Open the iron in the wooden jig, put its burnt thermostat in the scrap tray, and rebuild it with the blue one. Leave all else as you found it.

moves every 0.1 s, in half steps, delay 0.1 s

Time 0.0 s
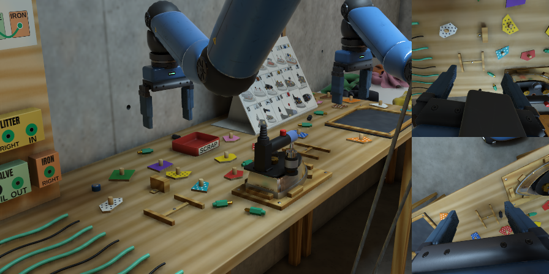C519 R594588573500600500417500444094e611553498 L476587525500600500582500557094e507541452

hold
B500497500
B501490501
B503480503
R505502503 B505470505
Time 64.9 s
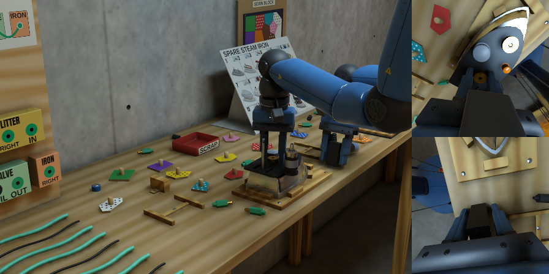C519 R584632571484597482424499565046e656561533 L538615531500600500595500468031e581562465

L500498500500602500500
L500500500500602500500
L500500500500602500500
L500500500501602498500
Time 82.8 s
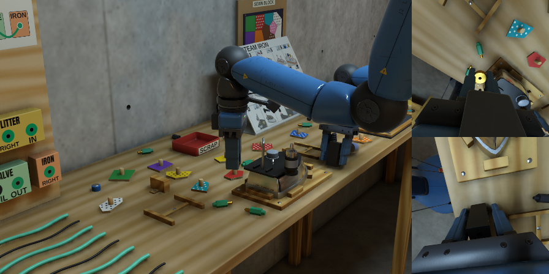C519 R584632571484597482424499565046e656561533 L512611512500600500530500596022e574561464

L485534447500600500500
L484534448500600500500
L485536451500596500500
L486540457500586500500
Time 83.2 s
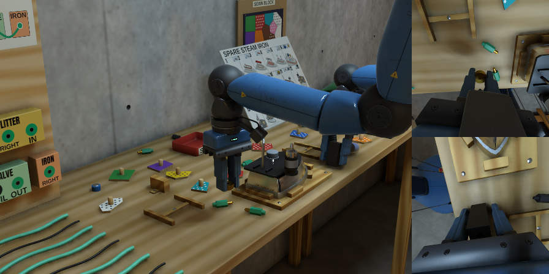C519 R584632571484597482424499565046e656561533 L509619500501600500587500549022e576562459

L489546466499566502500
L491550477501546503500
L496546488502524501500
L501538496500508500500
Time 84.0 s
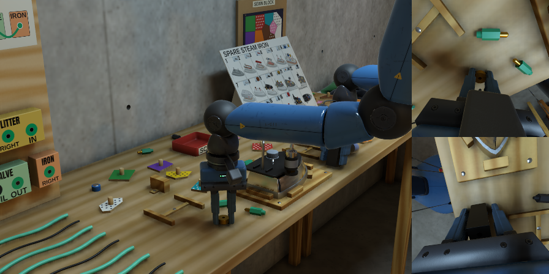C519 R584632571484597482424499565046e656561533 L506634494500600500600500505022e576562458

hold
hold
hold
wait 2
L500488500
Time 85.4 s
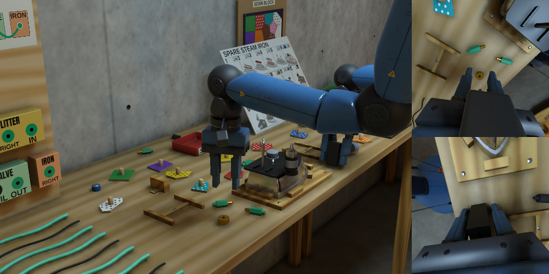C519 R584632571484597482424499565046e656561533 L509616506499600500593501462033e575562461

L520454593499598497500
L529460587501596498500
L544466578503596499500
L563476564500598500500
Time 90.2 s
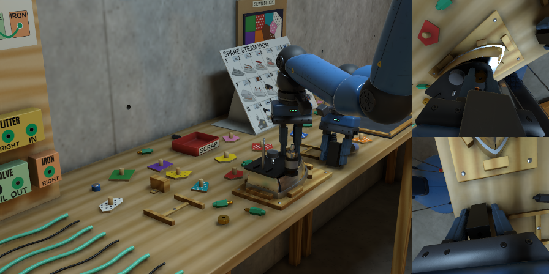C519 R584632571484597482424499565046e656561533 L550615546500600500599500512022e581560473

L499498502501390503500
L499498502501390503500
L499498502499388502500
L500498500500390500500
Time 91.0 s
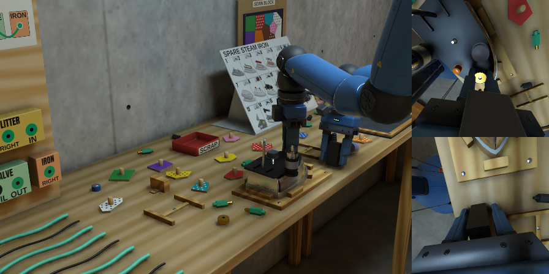C519 R584632571484597482424499565046e656561533 L550615546500600500478500598022e581560473

L500498500499390502500
L500498500499390502500
L500498500500390500500
L500498500502388501500
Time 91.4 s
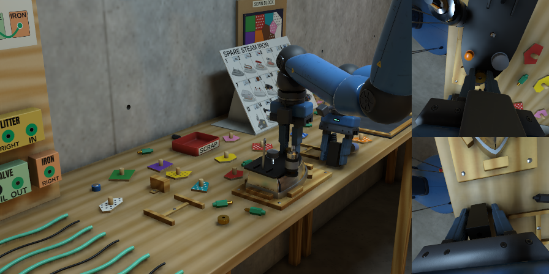C519 R584632571484597482424499565046e656561533 L550615546500600500413500549022e581560473

L500498500499396502510
L500498500499436502509
hold
hold
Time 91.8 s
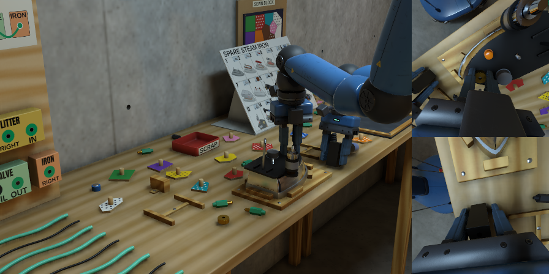C519 R584632571484597482424499565046e656561533 L550615546500600500402500482022e581560473

hold
hold
L500500500500500500500
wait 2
L501500498500544500500
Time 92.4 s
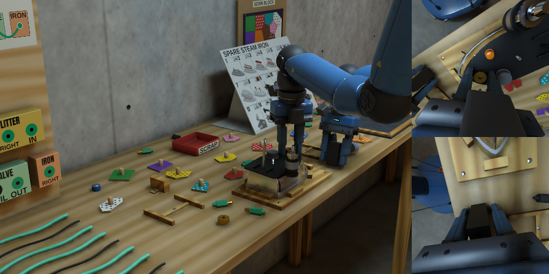C519 R584632571484597482424499565046e656561533 L550615546500600500402500481031e581560473

L501500498500586500500
L500500500500600500500
L500500500501602498500
L500500500501604498500
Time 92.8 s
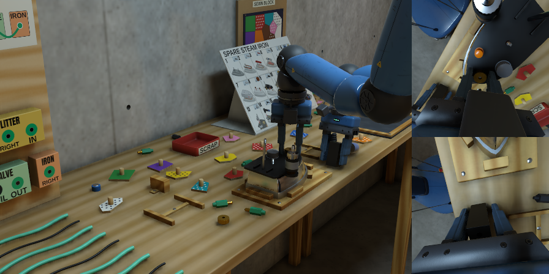C519 R584632571484597482424499565046e656561533 L550615546500600500405500531031e581560473

L500498500500604500500
L500498500500602500500
L500500500500602500500
L501500498500602500500
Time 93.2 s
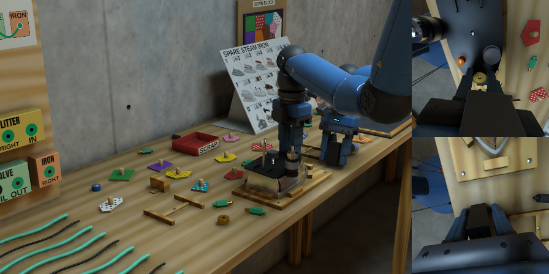C519 R584632571484597482424499565046e656561533 L550615546500600500455500589031e581560473

L501500498500602500500
L500500500500604500500
L500500500500604500500
L500498500498602499500
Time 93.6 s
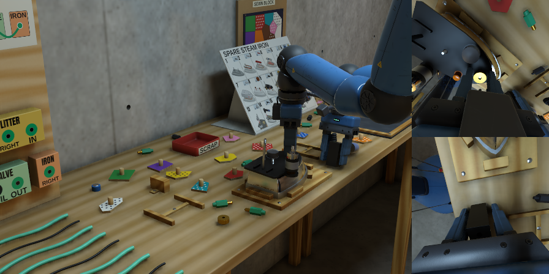C519 R584632571484597482424499565046e656561533 L550615546499600500531500595031e581560473

L500498500498602499500
L500500500501602498500
L500500500501602498500
L500500500500604500500
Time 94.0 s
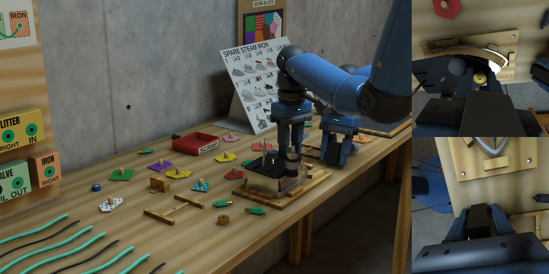C519 R584632571484597482424499565046e656561533 L550615546500600500589500546031e581560473

L500500500500604500500
L501498498500602500500
L501498498500602500500
L500500500500602500500
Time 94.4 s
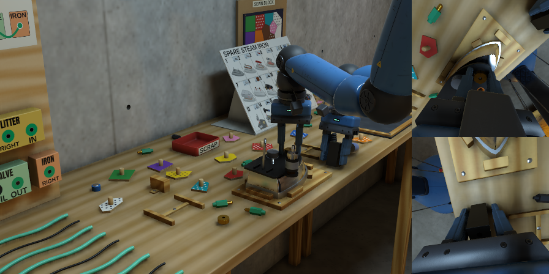C519 R584632571484597482424499565046e656561533 L550615546500600500595500469031e581560473

L500500500500602500500
L500500500500602500500
L500500500500602500500
L500500500500604500500
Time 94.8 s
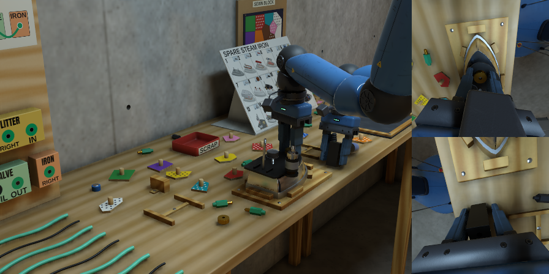C519 R584632571484597482424499565046e656561533 L550615546500600500546500411031e581560473

L500498500500602500500
L500498500501602498500
L500500500501602498486
L500500500500602500500
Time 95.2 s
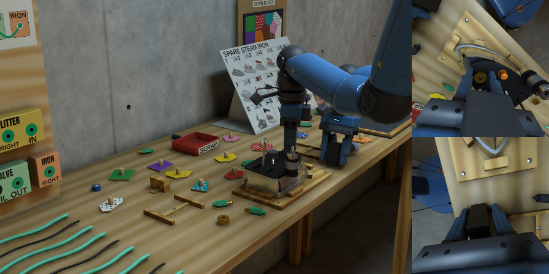C519 R584632571484597482424499565046e656561533 L550615546500600500470500405031e581560473

L501500498500588500500
L501498498500514500500
L500498500500434500500
L500498500500396500500
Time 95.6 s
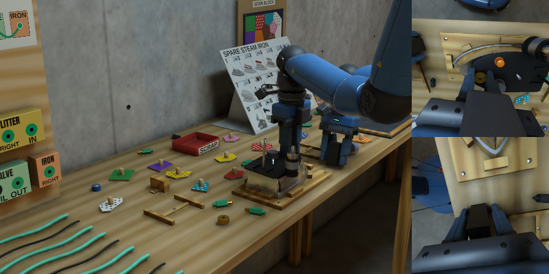C519 R584632571484597482424499565046e656561533 L550615546500600500429500430024e581560473

L500498500500390500500
L500498500499390502492
L500498500499390502500
L500498500500390500500
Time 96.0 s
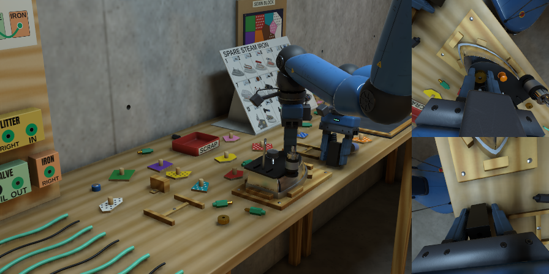C519 R584632571484597482424499565046e656561533 L550615546500600500501500400023e581560473

L500498500500390500500
L500498500500390500500
L500498500499390502500
L500498500499390502500
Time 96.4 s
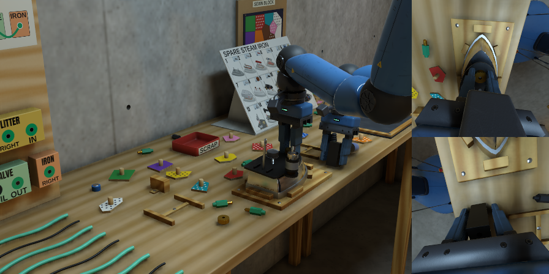C519 R584632571484597482424499565046e656561533 L550615546500600500575500434023e581560473

L500498500500388500500
L500498500500388500500
L500498500500390500500
L499498502500390500500
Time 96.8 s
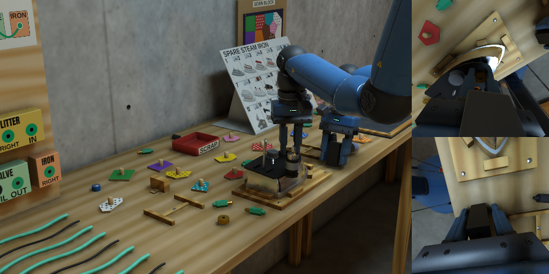C519 R584632571484597482424499565046e656561533 L550615546500600500599500512023e581560473

L499498502500390500500
L499498502499390502500
L499498502499390502500
L500498500501390503500
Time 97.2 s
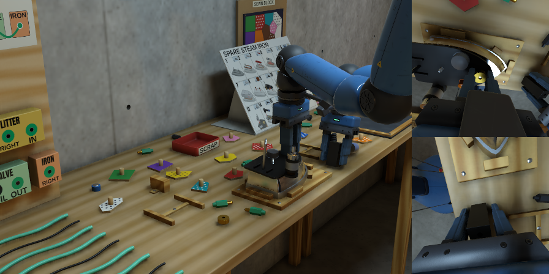C519 R584632571484597482424499565046e656561533 L550615546500600500558500581023e581560473

L500498500501390503500
L500498500500390500500
L500498500500388500500
L500498500500390500500
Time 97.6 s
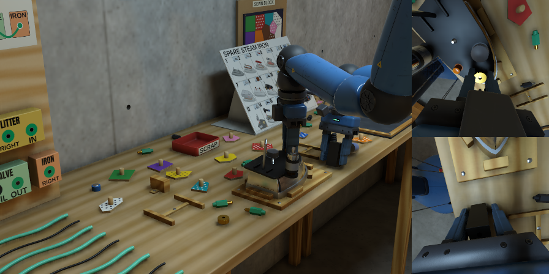C519 R584632571484597482424499565046e656561533 L550615546500600500478500598023e581560473

L500498500499390502500
L500498500499390502500
L500498500500390500500
L500498500500390500500
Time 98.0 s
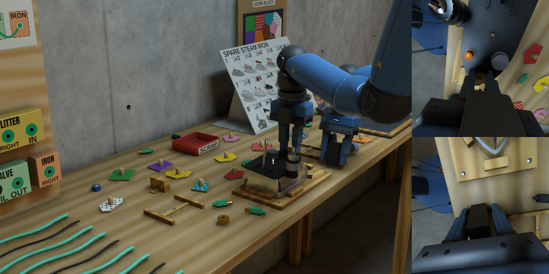C519 R584632571484597482424499565046e656561533 L550615546500600500413500549023e581560473

L500498500500396500510
L500498500500436500508
L500498500500478500500
hold
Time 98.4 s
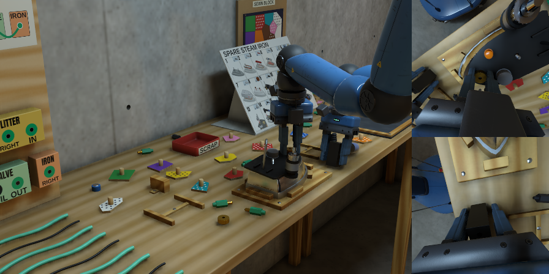C519 R584632571484597482424499565046e656561533 L550615546500600500402500482023e581560473

hold
hold
hold
hold
L500500500500544500500
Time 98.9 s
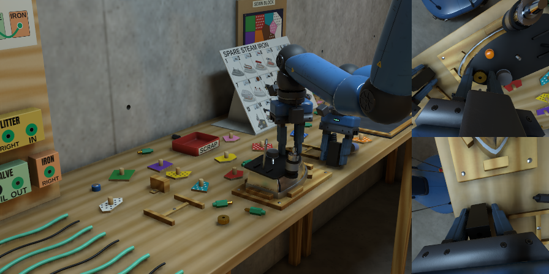C519 R584632571484597482424499565046e656561533 L550615546500600500402500481031e581560473

L500500500500586500500
L500500500500600500500
L501500498500602500500
L501500498500604500500
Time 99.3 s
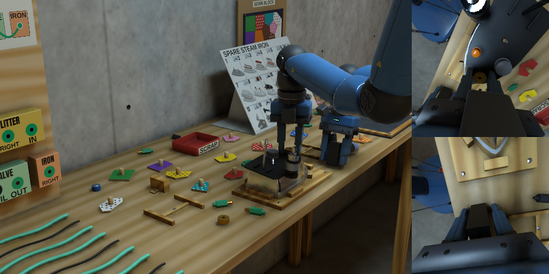C519 R584632571484597482424499565046e656561533 L550615546500600500409500541031e581560473

L500500500500604500500
L500500500500602500500
L500498500501602498500
L500498500501604498500
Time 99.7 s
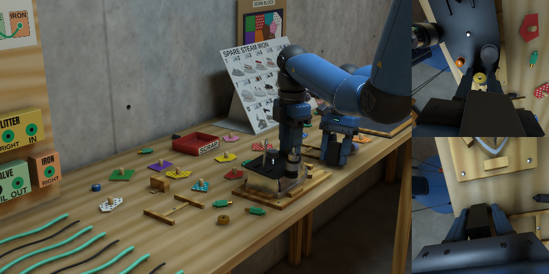C519 R584632571484597482424499565046e656561533 L550615546500600500464500593031e581560473

L500500500500602500500
L501500498500602500500
L501500498500602500500
L500500500500602500500
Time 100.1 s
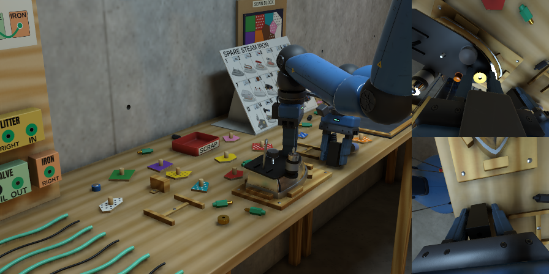C519 R584632571484597482424499565046e656561533 L550615546500600500540500591031e581560473

L500500500500602500500
L500498500500602500500
L500498500500604500500
L500500500500604500500
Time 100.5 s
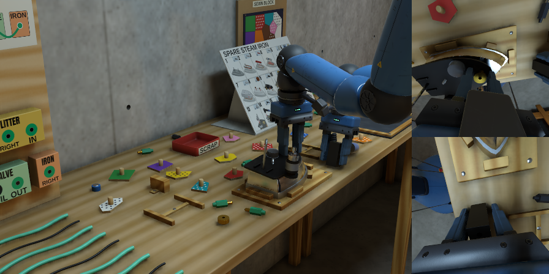C519 R584632571484597482424499565046e656561533 L550615546500600500593500537031e581560473

L500500500500602500500
L500500500500602500500
L500500500500602500500
L500500500500604500500
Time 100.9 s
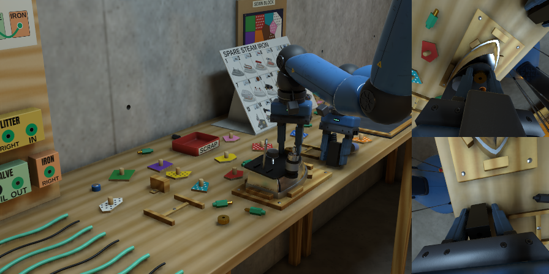C519 R584632571484597482424499565046e656561533 L550615546500600500592500460031e581560473

L500500500500604500500
L500498500500602500500
L500498500500602500500
L500500500500602500500
